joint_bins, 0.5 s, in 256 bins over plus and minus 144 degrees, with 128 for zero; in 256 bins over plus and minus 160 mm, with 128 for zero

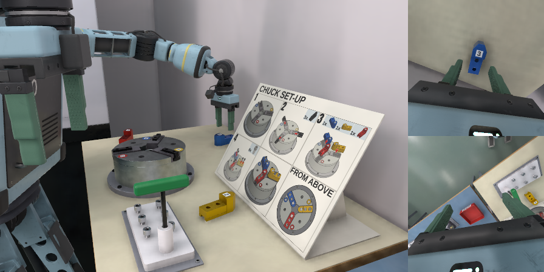R joints 4 113 16 125 -66 85 -142, 312 -388 300, 0 0 -100, 0 100 0, 110. L joints 96 47 -105 64 -85 72 -127, 551 422 73, 1 0 -100, -59 80 -1, 58. Torso joints 510. Base. Camera 489 -750 413, -2 95 -31, 100 1 -2

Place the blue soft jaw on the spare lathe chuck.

128 128 128 128 128 128 128 255 126 128 128 128 128 127 128 135 128 128 128 128
